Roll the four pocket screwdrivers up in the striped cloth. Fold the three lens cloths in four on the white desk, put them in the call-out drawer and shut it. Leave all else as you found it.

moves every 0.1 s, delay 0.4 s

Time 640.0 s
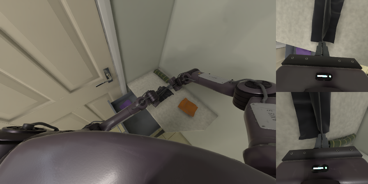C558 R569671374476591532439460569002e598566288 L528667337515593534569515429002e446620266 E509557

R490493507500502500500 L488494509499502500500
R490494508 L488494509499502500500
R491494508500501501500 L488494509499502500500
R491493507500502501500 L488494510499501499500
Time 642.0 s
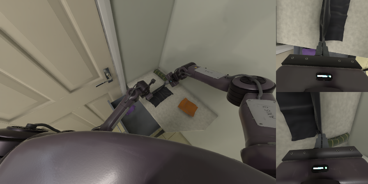C558 R562665379476591532444460572002e593564291 L520661344521593529564509424002e451622259 E509557

R510506489 L510509488502499502500
R508506491 L509508490502499503500
R507506493 L507509491502499504500
R506506493e500501500 L506509493502498504500
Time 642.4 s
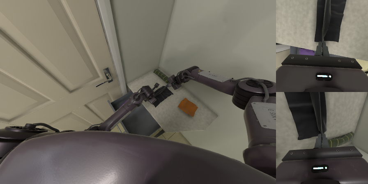C558 R567669374476592532444460572002e597565288 L525665340518593532565513425002e447621262 E509557

R507506493 L506509493502498505500
R507505493 L507508492502499505500
R506505494 L507508492501499504500
R503503496 L503505495501499503500
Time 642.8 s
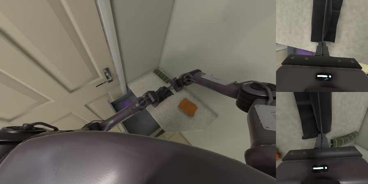C558 R571672371476592532444460572002e600566286 L529669336513593536565519427002e445620267 E509557

hold
R499499499 L498499499
hold
hold
